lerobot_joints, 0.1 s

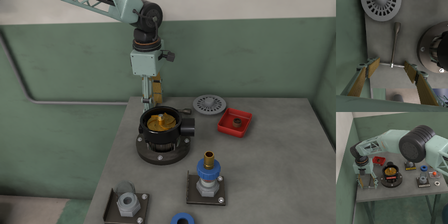R joints -46 79 42 0 59 54, 777 770 822, 0 0 -100, -14 -99 0, 95. Torso joints 257. Camera 941 -37 1426, -11 78 -61, 99 9 -6
{"j1.pos": -45.9, "j2.pos": 79.2, "j3.pos": 41.7, "j4.pos": 0.0, "j5.pos": 59.1, "j6.pos": 54.1, "grip.pos": 54, "t1.pos": 256.8}

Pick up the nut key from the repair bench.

{"j1.pos": -46.0, "j2.pos": 77.6, "j3.pos": 43.8, "j4.pos": -0.9, "j5.pos": 57.9, "j6.pos": 54.7, "grip.pos": 54, "t1.pos": 256.8}
